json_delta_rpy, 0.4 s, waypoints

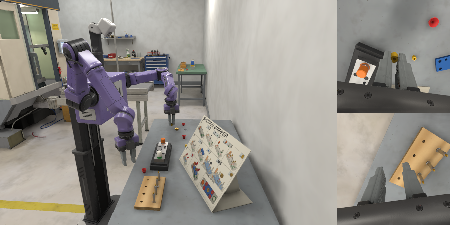R 390 -380 162, 0 0 -100, 66 75 0, 32. L 455 116 152, -1 1 -100, 90 43 0, 13. Base. Camera 803 -1137 689, -26 90 -34, 96 27 -2

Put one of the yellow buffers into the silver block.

{"right": {"position": {"x": 0.1, "y": 0.2, "z": 0.2}}, "left": {"position": {"x": -26.6, "y": -129.9, "z": -13.1}, "rotation": {"roll": -0.5, "pitch": -0.1, "yaw": -0.4}, "grip": 0.00}}
